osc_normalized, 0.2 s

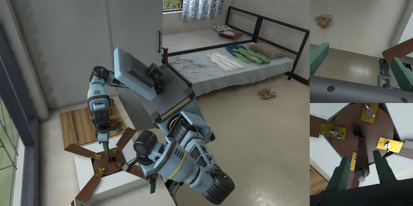R 433 48 201, 0 -2 -100, 32 95 -2, 42. L 334 400 305, 0 0 -100, 0 -100 0, 110. Base. Camera 530 932 1089, -33 -75 -58, -92 40 0

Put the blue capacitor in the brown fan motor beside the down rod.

[-0.003, -0.007, 0.123, 0.000, 0.001, 0.013, 0.24, 0.000, 0.000, 0.000, 0.000, 0.000, 0.000, -1.00, 0.000, 0.000, 0.000]
